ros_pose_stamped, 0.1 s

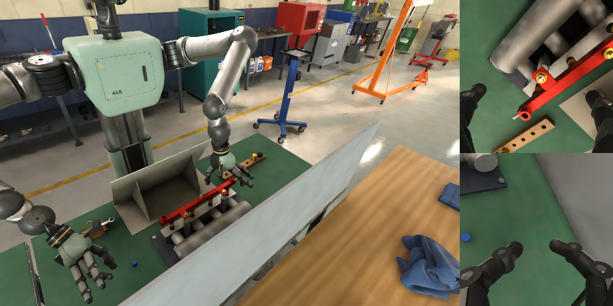R 578 -315 141, 64 39 -66, 77 -38 51, 30, tips 0 -25 144, 23 102 129, 0 23 146, -23 101 131. L 546 141 190, 11 7 -99, -74 -66 -12, 118, tips 0 69 145, 23 -103 129, 0 -67 147, -23 -103 129. Base. Camera 1022 -284 833, -58 54 -61, 65 76 5
right_pose: {position: {x: 0.5785, y: -0.3154, z: 0.1409}, orientation: {x: 0.722, y: 0.557, z: 0.408, w: 0.041}}
right_gripper: {position: 0.0299}
right_thumb: {thumb_x: 0.0000, thumb_y: -0.0247, thumb_z: 0.1444}
right_index: {index_x: 0.0230, index_y: 0.1022, index_z: 0.1295}
right_middle: {middle_x: 0.0000, middle_y: 0.0229, middle_z: 0.1463}
right_ring: {ring_x: -0.0230, ring_y: 0.1006, ring_z: 0.1310}
left_pose: {position: {x: 0.5458, y: 0.1414, z: 0.1902}, orientation: {x: -0.910, y: 0.410, z: -0.035, w: 0.053}}
left_gripper: {position: 0.1176}
left_thumb: {thumb_x: 0.0000, thumb_y: 0.0687, thumb_z: 0.1455}
left_index: {index_x: 0.0230, index_y: -0.1029, index_z: 0.1289}
left_middle: {middle_x: 0.0000, middle_y: -0.0666, middle_z: 0.1470}
left_ring: {ring_x: -0.0230, ring_y: -0.1026, ring_z: 0.1289}
base: {forward: 0.0000, left: 0.0000, turn_left: 0.000}

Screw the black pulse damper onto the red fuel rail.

right_pose: {position: {x: 0.5783, y: -0.3149, z: 0.1411}, orientation: {x: 0.722, y: 0.558, z: 0.407, w: 0.042}}
right_gripper: {position: 0.0306}
right_thumb: {thumb_x: 0.0000, thumb_y: -0.0256, thumb_z: 0.1443}
right_index: {index_x: 0.0230, index_y: 0.1022, index_z: 0.1292}
right_middle: {middle_x: 0.0000, middle_y: 0.0230, middle_z: 0.1462}
right_ring: {ring_x: -0.0230, ring_y: 0.1034, ring_z: 0.1283}
left_pose: {position: {x: 0.5409, y: 0.1535, z: 0.1945}, orientation: {x: -0.968, y: 0.243, z: -0.044, w: 0.043}}
left_gripper: {position: 0.0999}
left_thumb: {thumb_x: 0.0000, thumb_y: 0.0596, thumb_z: 0.1450}
left_index: {index_x: 0.0230, index_y: -0.1028, index_z: 0.1291}
left_middle: {middle_x: 0.0000, middle_y: -0.0565, middle_z: 0.1465}
left_ring: {ring_x: -0.0230, ring_y: -0.1033, ring_z: 0.1289}
